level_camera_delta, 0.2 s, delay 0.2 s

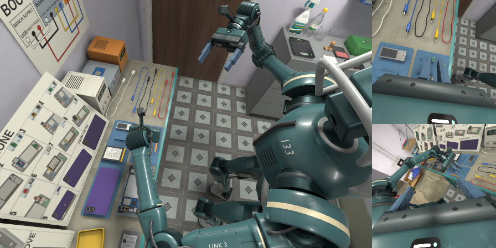R 153 412 502, -50 48 -72, -60 41 69, 110. L -60 696 390, 8 76 65, 99 0 -12, 16. Base. Camera 750, 12 85 52, 99 -14 0

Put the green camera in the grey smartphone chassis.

R500500500 L505511520495500500500
